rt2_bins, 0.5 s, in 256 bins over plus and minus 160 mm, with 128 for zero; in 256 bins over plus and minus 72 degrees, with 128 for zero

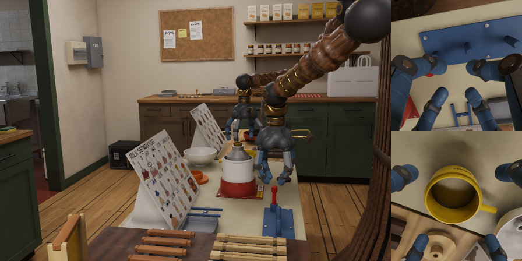R 557 -239 932, 0 0 -100, 95 -32 0, 148, tips 0 -83 179, 83 0 179, 0 84 179, -84 0 179. L 396 364 932, -1 0 -100, -59 81 0, 46, tips 0 33 179, 33 0 179, 0 -33 179, -33 0 178. Base. Camera 382 1612 1337, 22 -96 -19, -98 -22 -3

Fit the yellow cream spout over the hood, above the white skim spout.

0 128 109 104 128 128 121 62 128 128 128 128 128 128 128 128 128 128 128 128 128 128 128 128 128 128 195 128 128 128 128 128 128 128 128 128 128 128 128 128 128 128
